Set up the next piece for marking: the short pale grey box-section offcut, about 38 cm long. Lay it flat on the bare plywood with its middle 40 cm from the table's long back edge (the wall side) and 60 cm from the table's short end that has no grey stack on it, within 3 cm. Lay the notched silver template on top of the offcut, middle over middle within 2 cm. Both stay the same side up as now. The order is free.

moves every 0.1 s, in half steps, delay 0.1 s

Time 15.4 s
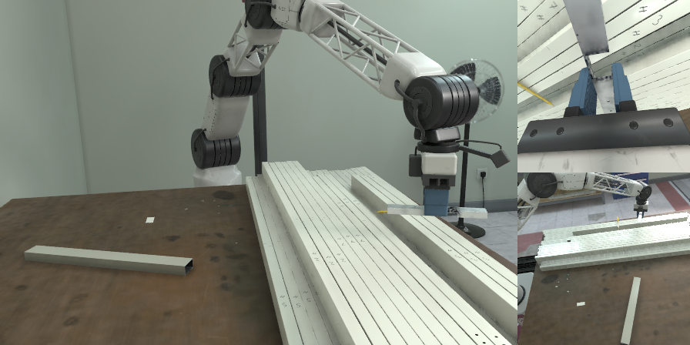C514 R575572458500600500474500403023e509467588

R473492507
R489498503
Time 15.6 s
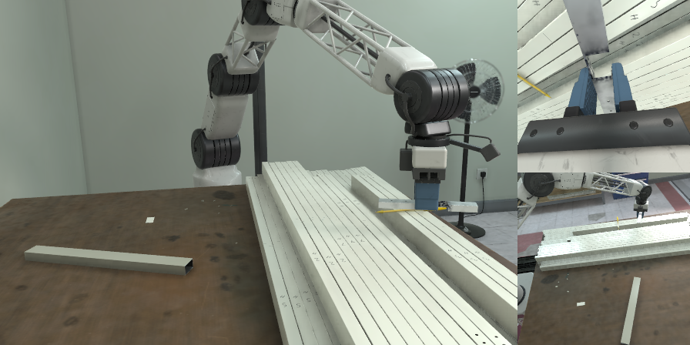C514 R571570459500600500475500403023e507464589

hold
hold
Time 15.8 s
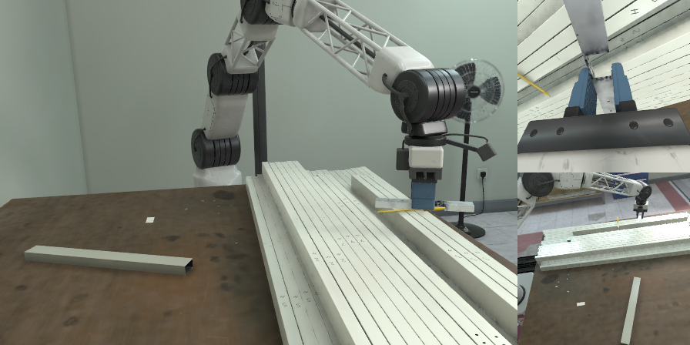C514 R571570459500600500475500403023e506464590

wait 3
R503500500
hold
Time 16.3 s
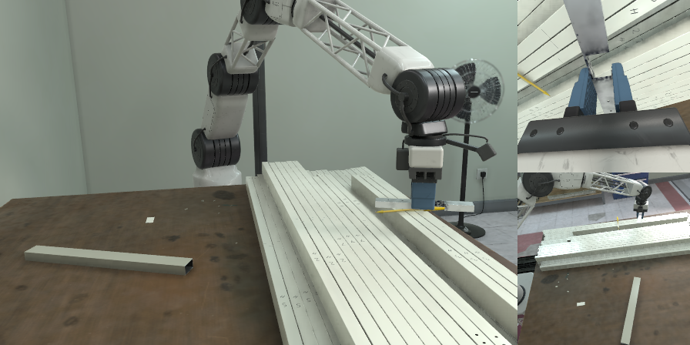C514 R571570459500600500474500403023e506464590

hold
hold
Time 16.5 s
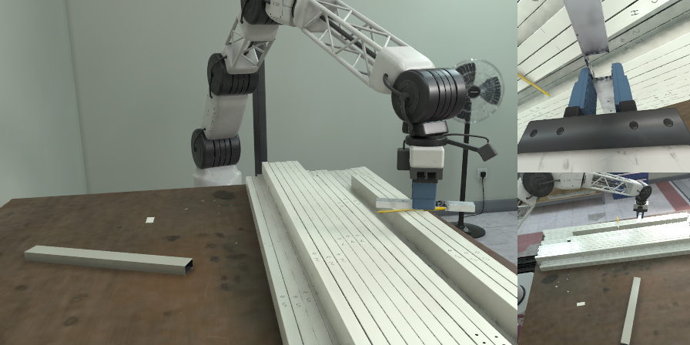C514 R571570459500600500475500403023e506464590

R472502506
R441504511
R414506515
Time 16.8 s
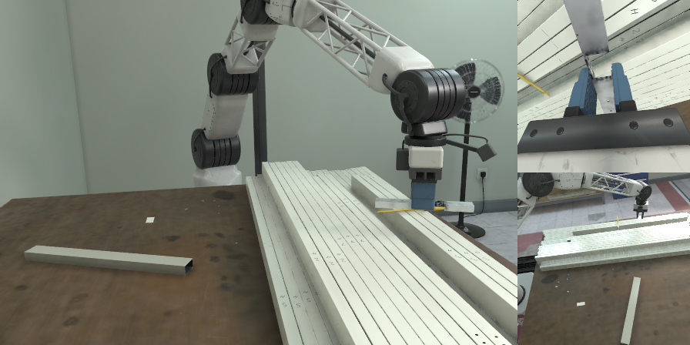C514 R569570459500600500475500403023e505463590

R401510519
R388508521
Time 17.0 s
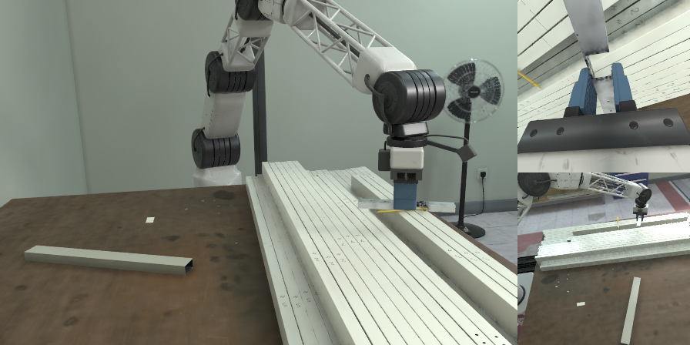C514 R561571461500600500475500403023e501460592

R387508522
R385508521
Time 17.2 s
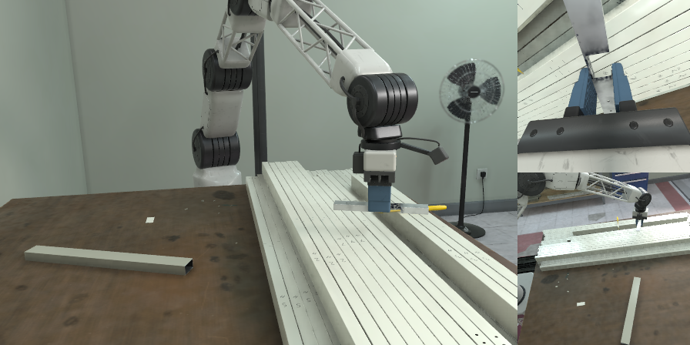C514 R549572463501600500475500403023e495456594

R385510521
R387510522
